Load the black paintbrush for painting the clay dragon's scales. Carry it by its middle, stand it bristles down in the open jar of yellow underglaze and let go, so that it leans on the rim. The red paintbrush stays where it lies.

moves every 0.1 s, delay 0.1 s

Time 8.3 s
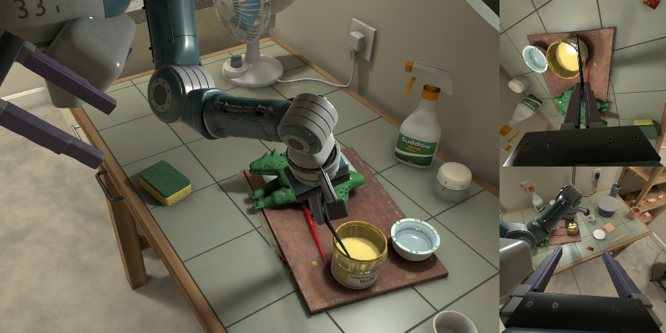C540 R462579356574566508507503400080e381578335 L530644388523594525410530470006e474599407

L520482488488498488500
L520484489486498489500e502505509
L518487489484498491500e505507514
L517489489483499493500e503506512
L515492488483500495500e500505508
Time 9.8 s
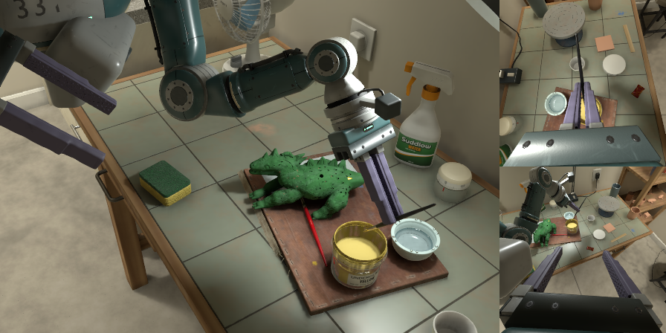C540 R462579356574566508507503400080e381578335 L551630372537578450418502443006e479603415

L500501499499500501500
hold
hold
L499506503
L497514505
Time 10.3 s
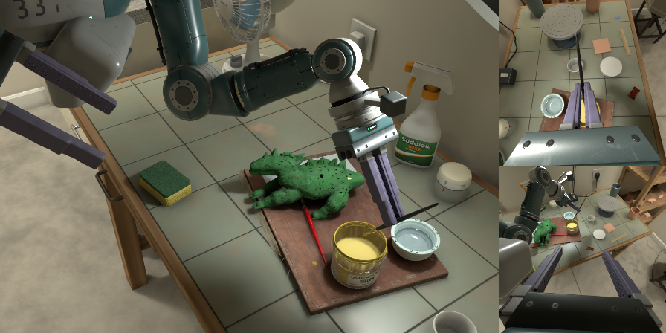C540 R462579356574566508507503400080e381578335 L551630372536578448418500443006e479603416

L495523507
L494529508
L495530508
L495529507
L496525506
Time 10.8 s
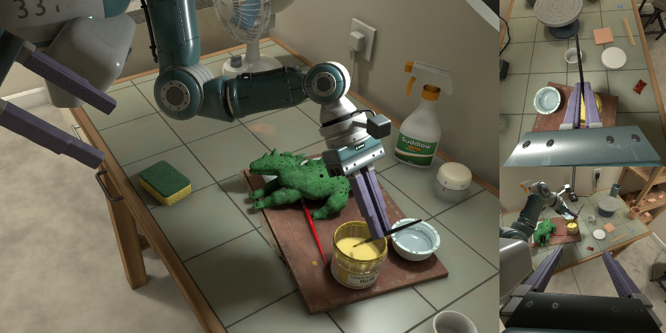C540 R462579356574566508507503400080e381578335 L548644376536578448418500443006e473605420

L497519505
L499512503
L499507501
L500503501
hold
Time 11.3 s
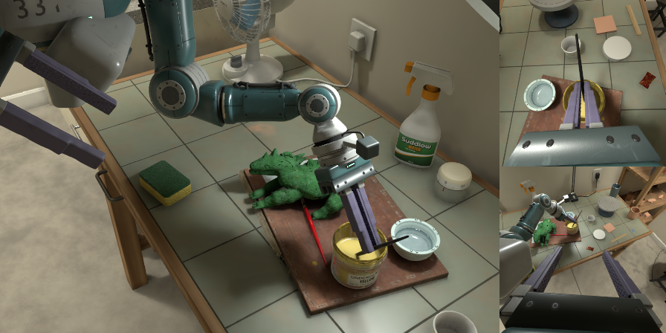C540 R462579356574566508507503400080e381578335 L547651378536578448418500443006e472606422

hold
hold
L500500500500500500510
hold
hold
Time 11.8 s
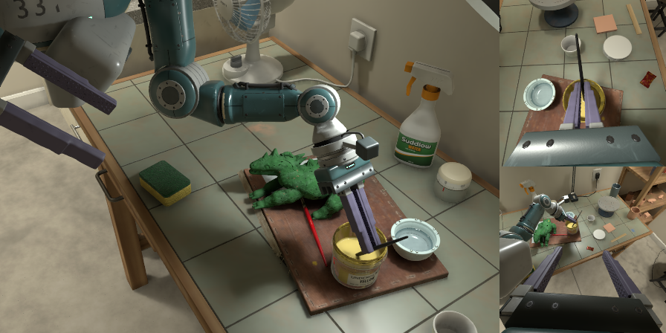C540 R462579356574566508507503400080e381578335 L547652378536578448418500443006e472606422

hold
hold
hold
L499497501
L497491503e498501505
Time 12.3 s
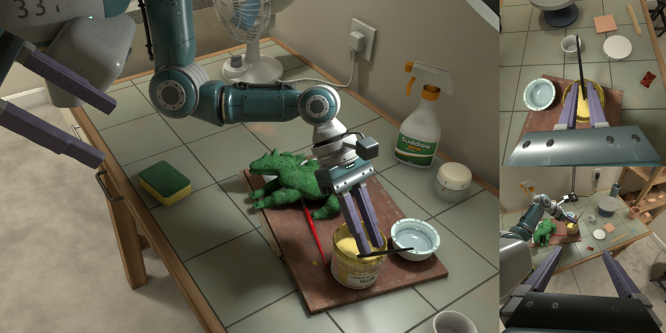C540 R462579356574566508507503400080e381578335 L547652378536578448418500443016e472606422

L494482506500500500540e496502505
L491473509500501500540
L488467511500500500540e494502507
L486462511500500500540e497502511
L485463510500500500540e499501507
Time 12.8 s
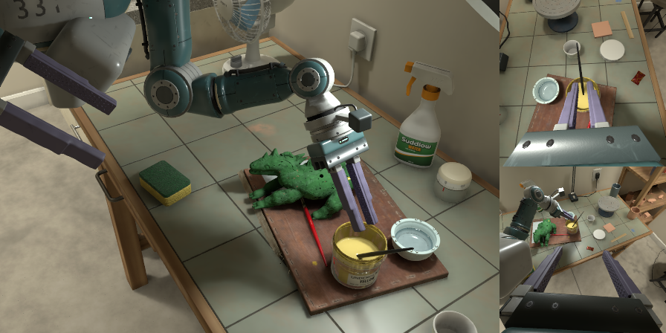C540 R462579356574566508507503400080e381578335 L543638382536578448418500443024e469607426

L486466508500500500540
L489474506500501501540
L492481504500501501534
L496489503500500500500
hold
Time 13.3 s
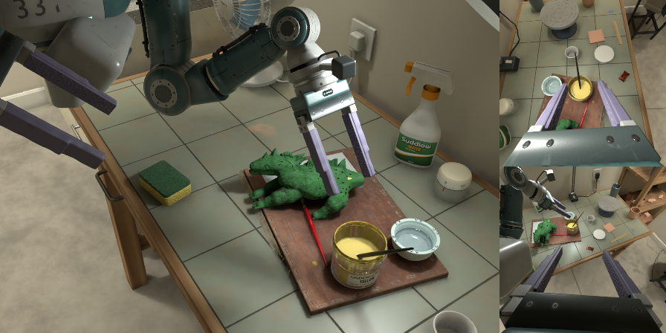C540 R462579356574566508507503400080e381578335 L537624386536578448417500444069e469607425

hold
hold
hold
hold
hold
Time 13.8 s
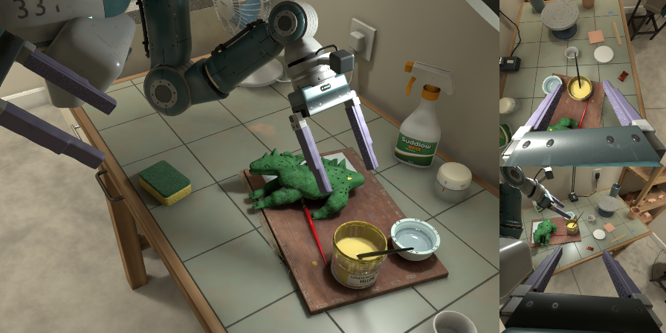C540 R462579356574566508507503400080e381578335 L536623386536578448418500443080e469607425

hold
hold
hold
hold
hold
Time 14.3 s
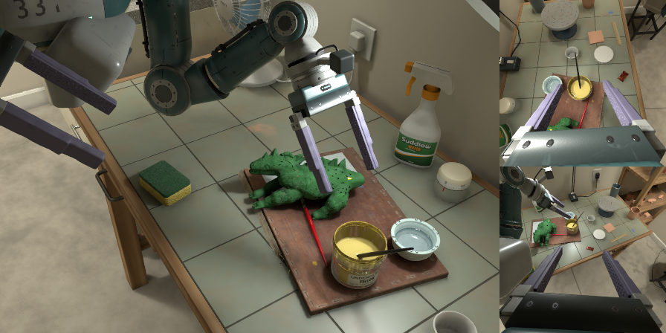C540 R462579356574566508507503400080e381578335 L536623386536578448418500443080e469607425

hold
hold
hold
hold
hold
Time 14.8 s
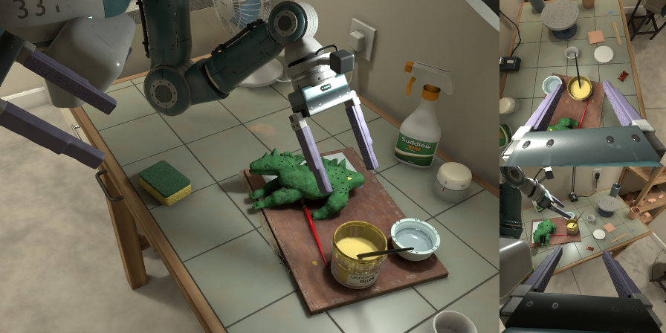C540 R462579356574566508507503400080e381578335 L536623386536578448418500443080e469607425

done
